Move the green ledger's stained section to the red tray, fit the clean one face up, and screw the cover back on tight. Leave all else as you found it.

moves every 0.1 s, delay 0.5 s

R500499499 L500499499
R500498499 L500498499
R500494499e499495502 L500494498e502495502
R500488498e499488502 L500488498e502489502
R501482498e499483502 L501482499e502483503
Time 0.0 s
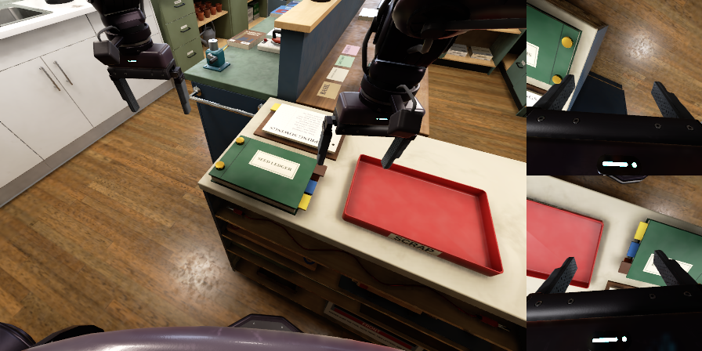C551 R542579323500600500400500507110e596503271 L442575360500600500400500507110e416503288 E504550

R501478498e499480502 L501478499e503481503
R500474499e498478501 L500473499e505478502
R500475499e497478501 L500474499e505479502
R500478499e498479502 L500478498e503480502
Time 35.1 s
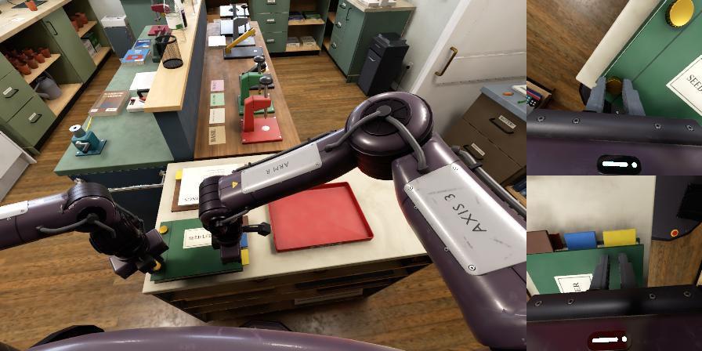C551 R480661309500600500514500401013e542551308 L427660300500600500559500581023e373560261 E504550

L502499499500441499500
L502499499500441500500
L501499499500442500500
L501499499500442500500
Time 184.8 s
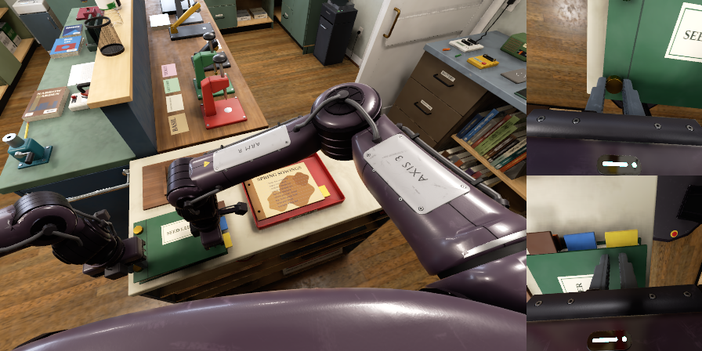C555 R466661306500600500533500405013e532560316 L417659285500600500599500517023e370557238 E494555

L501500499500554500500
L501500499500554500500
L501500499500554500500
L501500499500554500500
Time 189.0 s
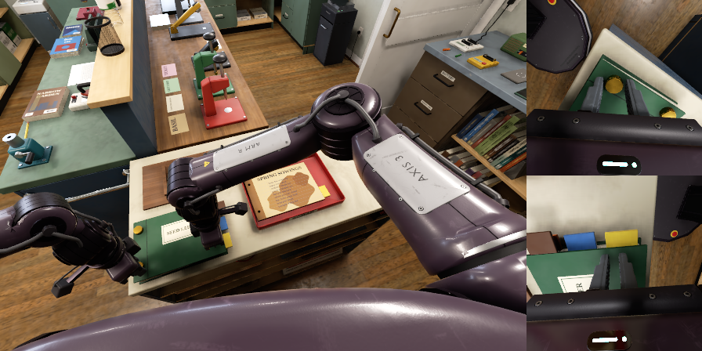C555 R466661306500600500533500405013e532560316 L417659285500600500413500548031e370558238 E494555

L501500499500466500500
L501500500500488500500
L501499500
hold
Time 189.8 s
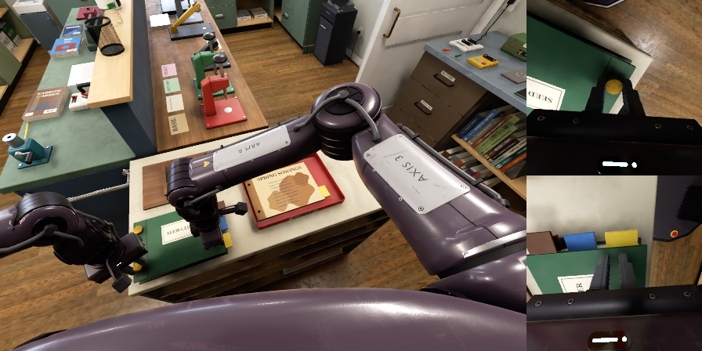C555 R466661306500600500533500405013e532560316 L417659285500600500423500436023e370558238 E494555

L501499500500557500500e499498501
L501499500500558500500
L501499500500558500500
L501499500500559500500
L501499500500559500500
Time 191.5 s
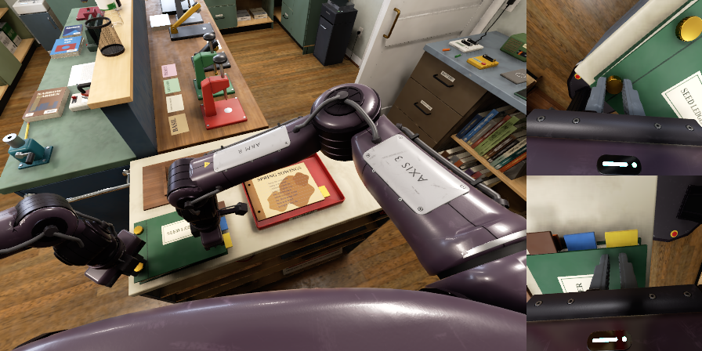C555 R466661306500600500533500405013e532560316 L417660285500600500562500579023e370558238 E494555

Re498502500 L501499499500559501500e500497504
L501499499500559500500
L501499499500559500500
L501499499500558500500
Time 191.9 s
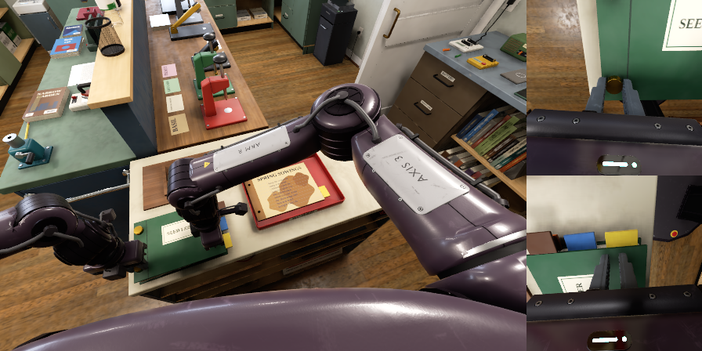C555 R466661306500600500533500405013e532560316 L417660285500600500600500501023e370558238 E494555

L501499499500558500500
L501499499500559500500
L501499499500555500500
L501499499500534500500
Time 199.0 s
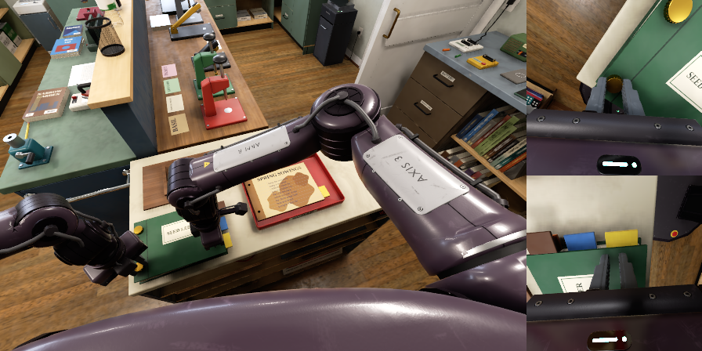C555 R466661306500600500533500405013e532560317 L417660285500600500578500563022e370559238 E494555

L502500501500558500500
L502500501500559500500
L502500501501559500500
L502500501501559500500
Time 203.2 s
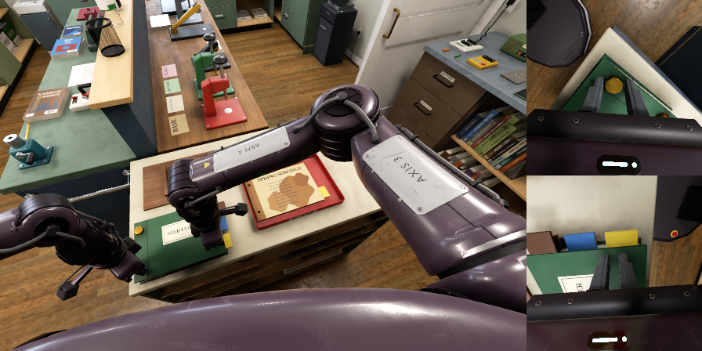C555 R466662306500600500533500405013e532561316 L417660286500600500408500538030e370560238 E494555

hold
hold
hold
hold
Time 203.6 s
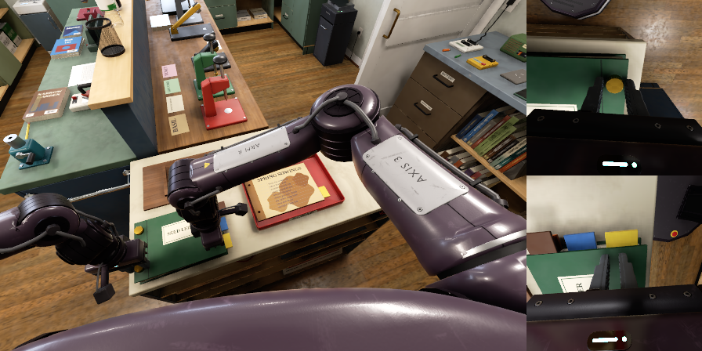C555 R466661306500600500533500405013e532561316 L417660285500600500412500453030e370559238 E494555

L502499500501504500500
L502499500500524500500
L502499500500547500500
L502499499500557500500
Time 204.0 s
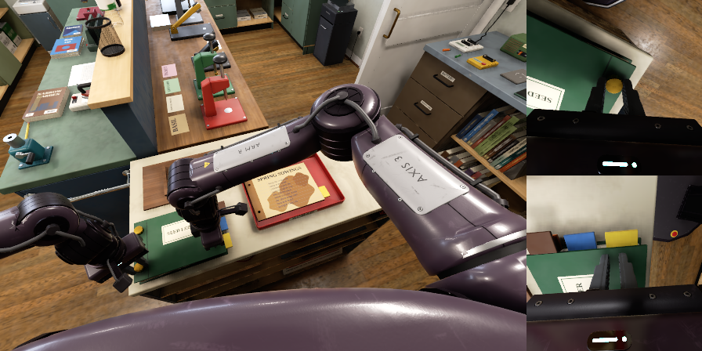C555 R466661306500600500533500405013e532560316 L417660286500600500423500436023e370559239 E494555

L502499499500559500500
L501499499500559500500
L501499499500559500500
L501499499500559500500
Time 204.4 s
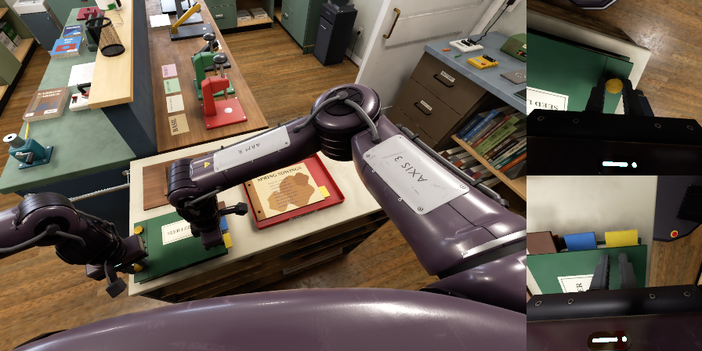C555 R467661306500600500533500405013e532560316 L417660286500600500405500468023e370559239 E494555

L501499500500559500500e499497503
L501499500500558500500
L501499500500558500500
L501499500500559500500
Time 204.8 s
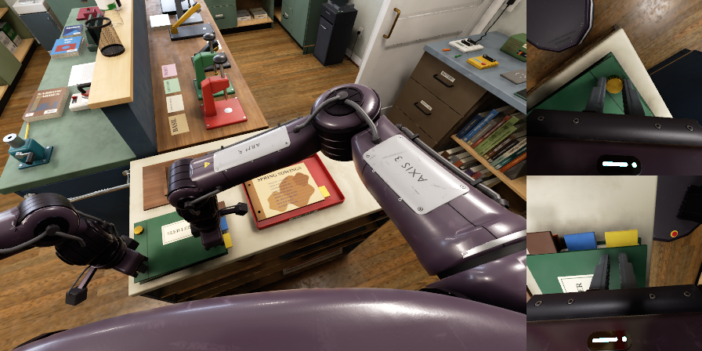C555 R466661306500600500533500405013e532560316 L417660285500600500416500554023e370559238 E494555

L501499500500559500500
L501499500500558500500
L501499500500558500500
L501499500500558501500
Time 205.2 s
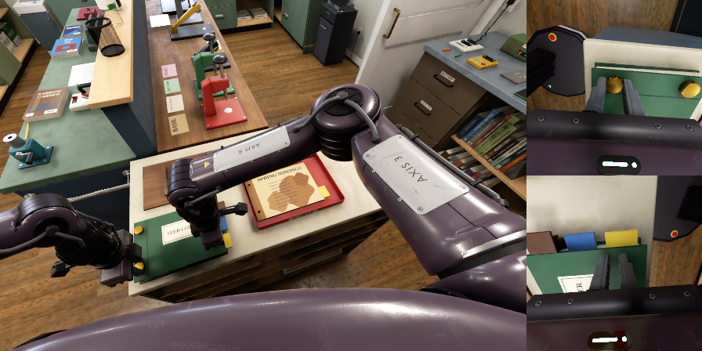C555 R466661306500600500533500405013e532560316 L417660286500600500489500599023e370559238 E494555

L501499501500559501500
L501499501500559500500
L501499501500559500500
L501499501500558500500e499498503
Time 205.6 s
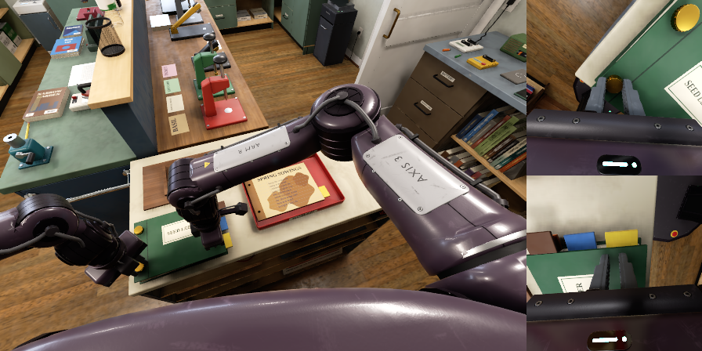C555 R466661306500600500533500405013e532561316 L417660285500600500570500571023e370559238 E494555

L501499501501558500500
L502499501501559500500
L502499501500559500500
L502499501500559500500
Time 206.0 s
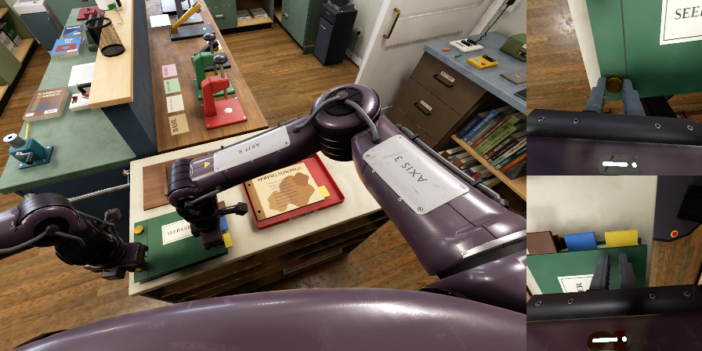C555 R466661306500600500533500405013e532561317 L417660285500600500599500490023e370559239 E494555

L502499500500559500500
L502499500500558500500
L502499500500554500500
L502499500500534500500
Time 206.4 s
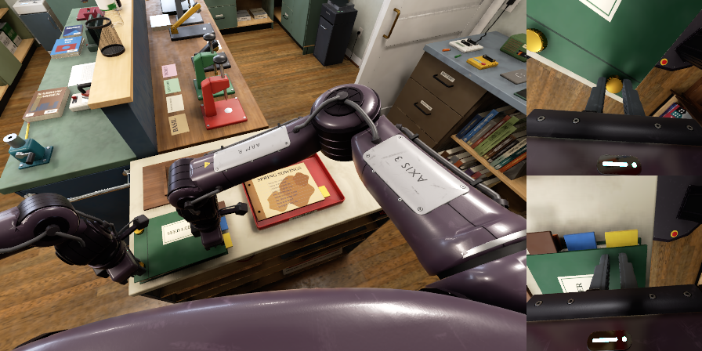C555 R467661306500600500533500405013e532561317 L417660285500600500555500416023e370559239 E494555

L502499500500512499500
hold
L502499500500500500500
hold
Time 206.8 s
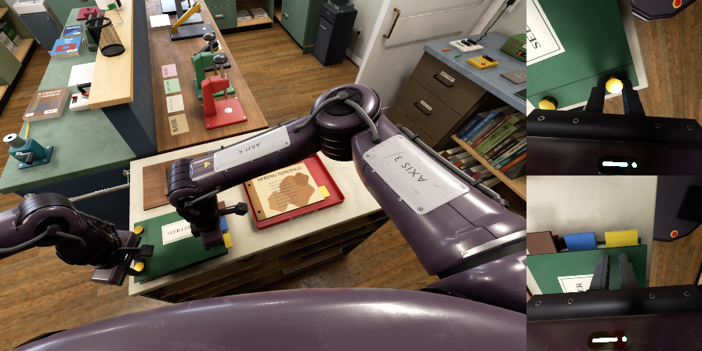C555 R467661306500600500533500405013e532560316 L417660286499600500472500404023e370559239 E494555

L502499500500500500510
L502499500500500500508
hold
hold
L501499499500495500500
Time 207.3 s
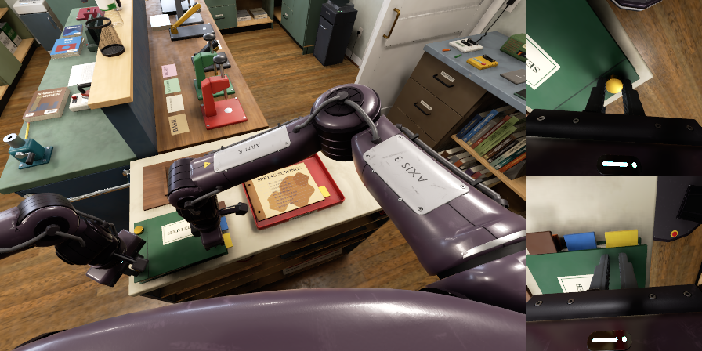C555 R467661306500600500533500405013e532560316 L417660286500600500461500408023e370559239 E494555

L501500499500475500500
L501500499500453500500e499498502
L501499499500443500500
L501499499500441500500
L501500498500441500500
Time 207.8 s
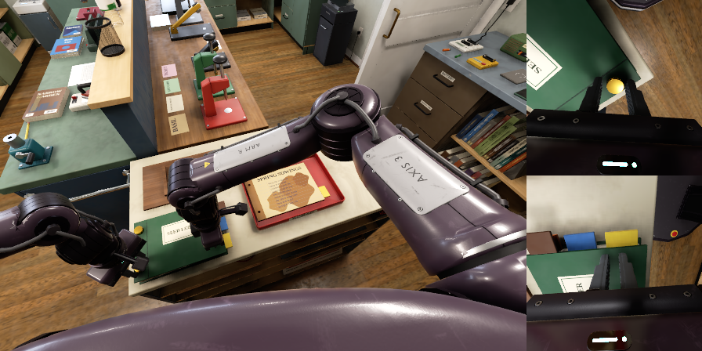C555 R466661306500600500533500405013e532561316 L417660286500600500464500407031e370559239 E494555

L500499499500442500500
L501499500500442500500
L501499499500441500500
L501500499500441501500
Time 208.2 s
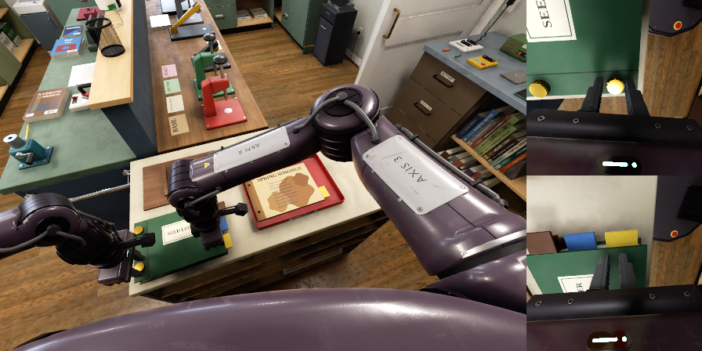C555 R466662306500600500533500405013e532561316 L417660286500600500541500409031e370559239 E494555

L501500499500442501500
L501499500500442500500e499499502
L501499500500441500500
L501499500500441500500
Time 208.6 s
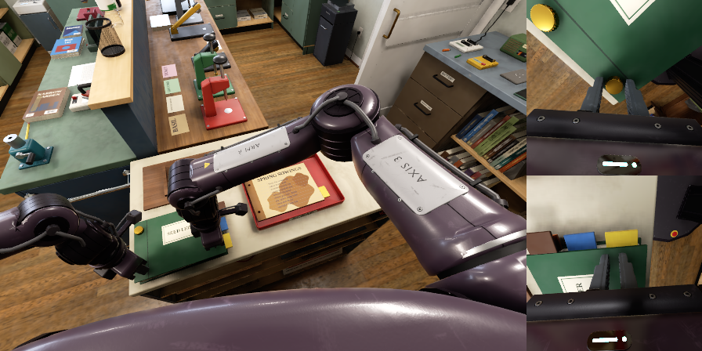C555 R466662306500600500533500405013e532561316 L417660285500600500597500475031e370559238 E494555

L501499499500442500500
L500499498500442500500
L501499499500441500500
L501500499500441500500
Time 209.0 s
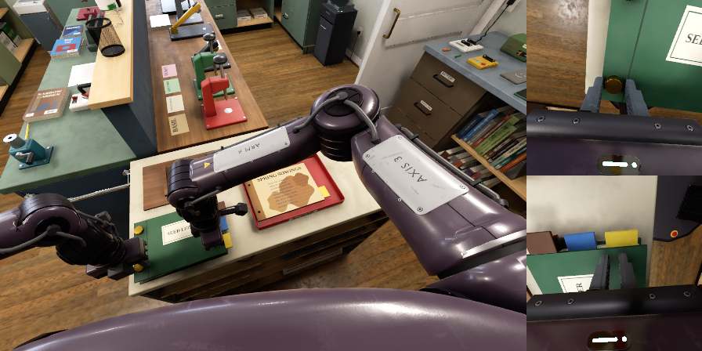C555 R466661306500600500533500405013e532561316 L417660286500600500581500559031e370559239 E494555

L501500500500442500500
L501499499500442500500e500498504
L501499499500441500500
L501499500500441500500
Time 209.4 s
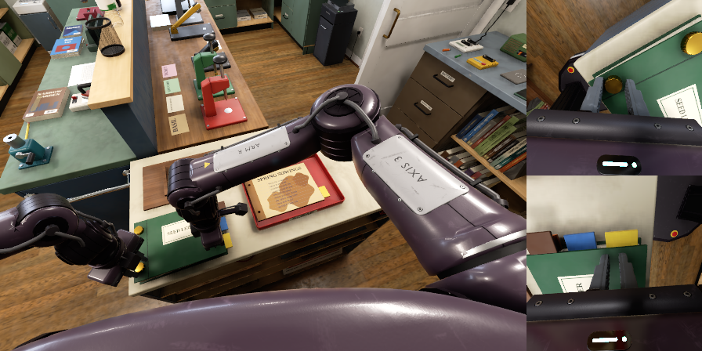C555 R466661306500600500533500405013e532561316 L417660285500600500505500600031e370559238 E494555

L501500498499442500500
L501499500500442500500
L501499499500441500500
L501499499500441500500
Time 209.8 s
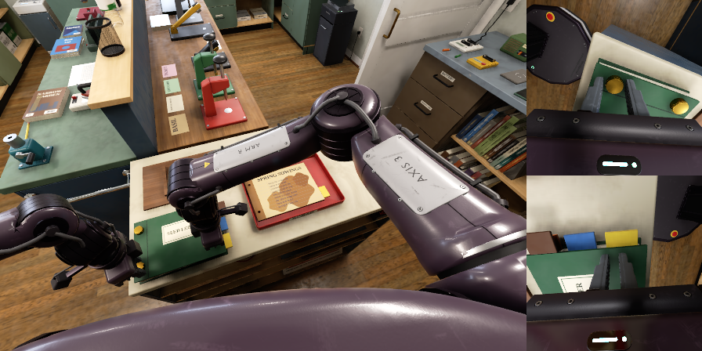C555 R466661306500600500533500405013e532560316 L417660286500600501425500566031e370558238 E494555

L501500499500446500481
L501499500500466500500
L501499499500488500500
hold
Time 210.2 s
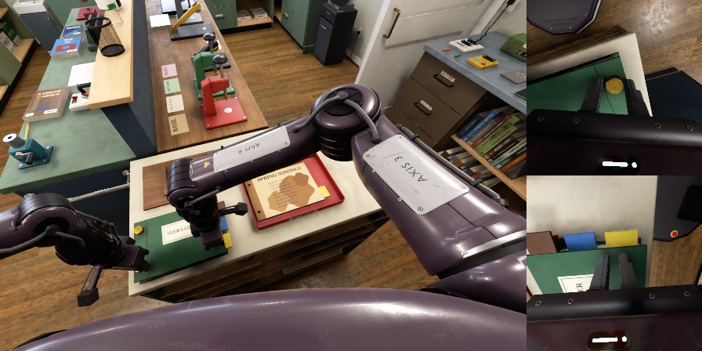C555 R466661306500600500533500405013e532560316 L417660286500600500401500483031e370559238 E494555

hold
hold
L501500500500504500500
L501500500500524500500
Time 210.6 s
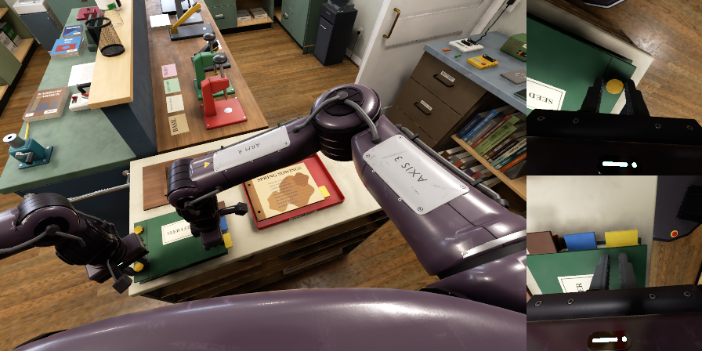C555 R466661306500600500533500405013e532560316 L417660285500600500423500436023e370559238 E494555

L501500500500545500500
L501500500500555500500
L501500500500557500500
L501500500500556500500e499498502
L501500500500556500500
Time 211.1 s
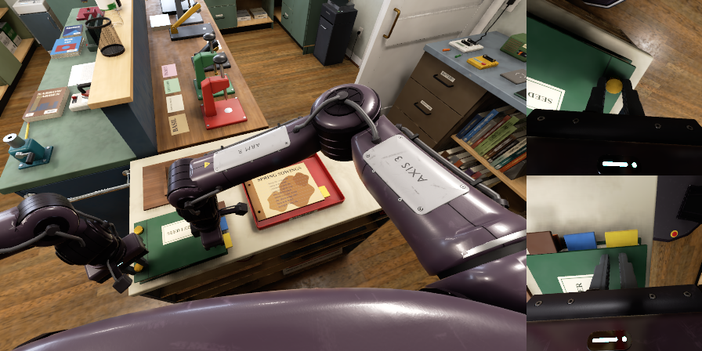C555 R466661306500600500533500405013e532560316 L417660285500600500419500442022e370559238 E494555

L501500500500557500500
L501500500500557500500
L501500500500556500500
L501500500500556500500
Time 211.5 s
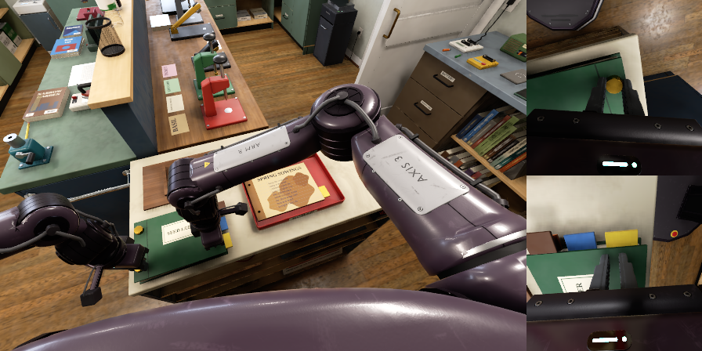C555 R466661306500600500533500405013e532560316 L417660286500600500402500520022e370559239 E494555

L501500500500557500500
L501500500500557500500
L501500500500557500500
L501500500500557500500e500498504
